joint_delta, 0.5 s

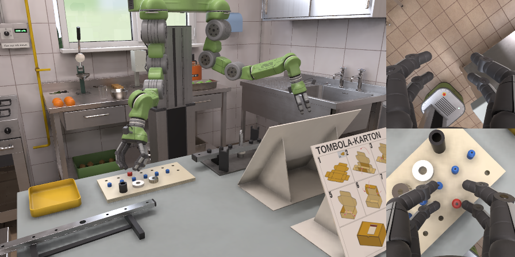R joints 38 -16 56 58 150 83 -101, 474 -536 58, 31 -38 -87, -77 -64 0, 36, tips 18 -26 147, 18 26 146, -18 26 146, -18 -26 146. L joints 24 -19 77 50 138 109 -105, 516 422 140, 24 24 -94, 71 -71 0, 57, tips 18 37 146, 18 -36 147, -18 -36 147, -18 37 147. Torso joints 847. Base. Camera 1503 -952 554, -79 54 -31, 57 82 -1

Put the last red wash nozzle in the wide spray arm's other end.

R517495495503510487489496t500504500i500498500m500498500r500502500 L500500500500499500500496t500497500i500503500m500503500r500497500 B500500500
